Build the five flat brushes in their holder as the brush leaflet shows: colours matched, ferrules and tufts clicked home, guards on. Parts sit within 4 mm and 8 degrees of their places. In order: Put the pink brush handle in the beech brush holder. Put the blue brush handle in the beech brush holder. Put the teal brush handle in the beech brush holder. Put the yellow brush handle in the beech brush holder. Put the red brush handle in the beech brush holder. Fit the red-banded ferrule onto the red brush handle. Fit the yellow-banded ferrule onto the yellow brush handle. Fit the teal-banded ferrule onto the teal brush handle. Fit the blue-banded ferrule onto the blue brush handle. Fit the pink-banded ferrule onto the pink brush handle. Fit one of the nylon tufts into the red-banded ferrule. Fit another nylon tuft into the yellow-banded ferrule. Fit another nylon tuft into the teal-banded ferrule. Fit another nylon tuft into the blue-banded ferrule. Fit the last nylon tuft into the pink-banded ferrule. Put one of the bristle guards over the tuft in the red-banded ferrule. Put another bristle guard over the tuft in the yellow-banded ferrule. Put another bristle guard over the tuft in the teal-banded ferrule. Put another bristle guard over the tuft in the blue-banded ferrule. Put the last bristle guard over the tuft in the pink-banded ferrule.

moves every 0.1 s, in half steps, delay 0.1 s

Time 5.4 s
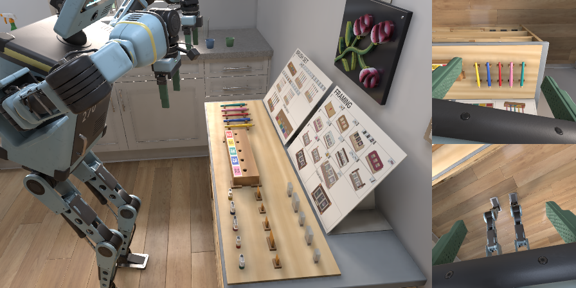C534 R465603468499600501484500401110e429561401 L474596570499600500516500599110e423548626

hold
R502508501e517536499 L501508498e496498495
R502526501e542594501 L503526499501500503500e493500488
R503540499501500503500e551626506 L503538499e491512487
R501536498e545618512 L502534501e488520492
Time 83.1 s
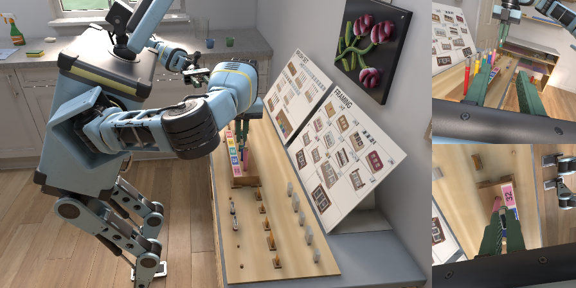C534 R517633459498600500400498493008e490577391 L485623543532496405405499468036e407604638

R508500603
R505500591
R503502576
R503500554e511492550
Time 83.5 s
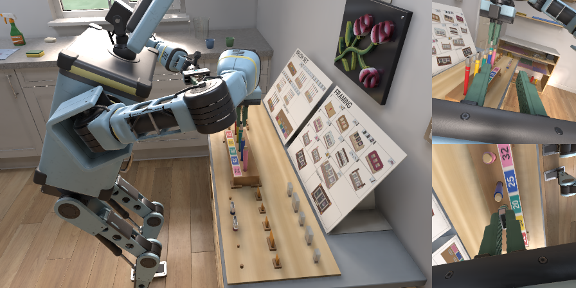C534 R519633481498600500400498493008e497577409 L485624543532496405405499468036e407604638

R503500533
R502500516
hold
hold
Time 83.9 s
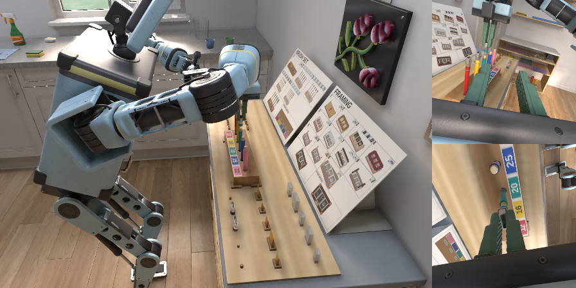C534 R519633487499600501400499493008e497576413 L485624543532496405405499468036e407604638

hold
R500506500
R500512500
R500514500
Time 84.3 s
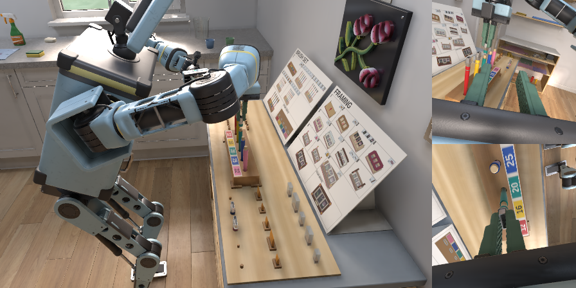C534 R519634487499600501400499493008e498576413 L485624543532496405405499468036e407604638

R500514500
R500518500
R500522500
R500524500
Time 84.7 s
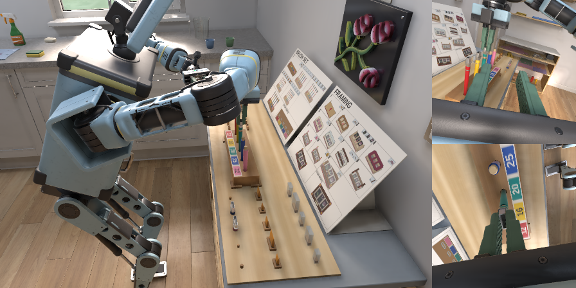C534 R519638487499600501400499493008e498578413 L485624543532496405405499468036e407604638

R500524500
R499526497
R499522497
R501512498
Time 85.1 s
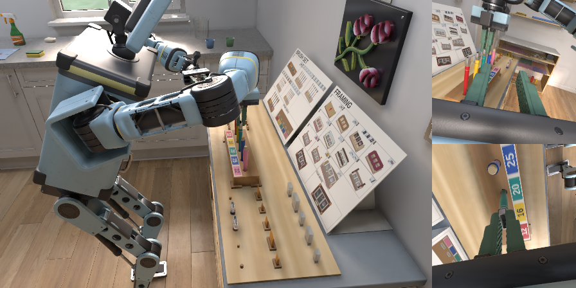C534 R519639487500600501400500493008e498579413 L485624543532496405405499468036e407604638

R501500498
R501492498
R500486500
hold
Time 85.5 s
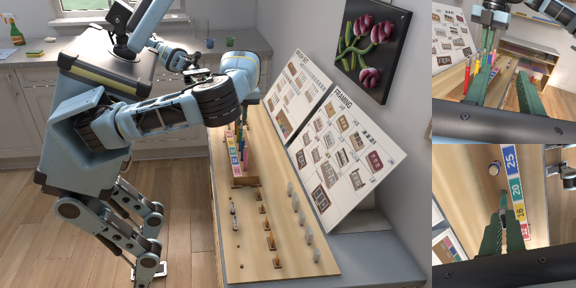C534 R519637487499600501400499493008e498578413 L485624543532496405405499468036e407604638

R500496500
hold
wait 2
R500506500
R500512500500500500525
